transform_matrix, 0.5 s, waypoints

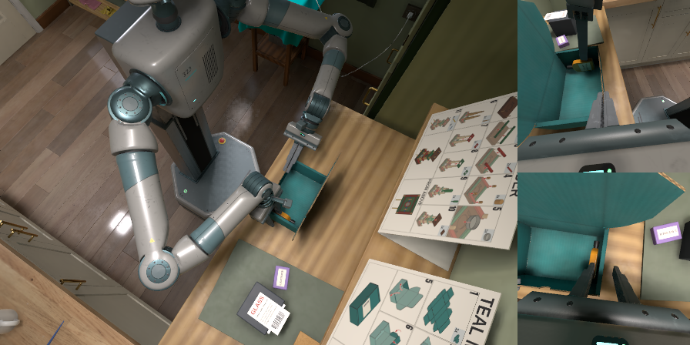R 527 -211 966, 26 1 -97, 0 -100 -1, 44. L 474 -25 974, 0 -71 -71, -100 -1 0, 3. Base. Camera 619 -446 2053, -20 30 -93, 85 52 -1
right matrix: 0.966 0.002 0.258 0.527 0.000 -1.000 0.008 -0.211 0.258 -0.007 -0.966 0.966; gripper: 0.044
left matrix: 0.007 -1.000 0.001 0.474 -0.708 -0.005 -0.706 -0.025 0.706 0.004 -0.708 0.974; gripper: 0.003
base: 0.000 0.000 0.000

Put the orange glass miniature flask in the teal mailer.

right matrix: 0.965 0.002 0.264 0.526 0.002 -1.000 0.002 -0.194 0.264 -0.001 -0.965 0.968; gripper: 0.047
left matrix: 0.007 -1.000 0.002 0.474 -0.708 -0.006 -0.706 -0.025 0.706 0.003 -0.708 0.974
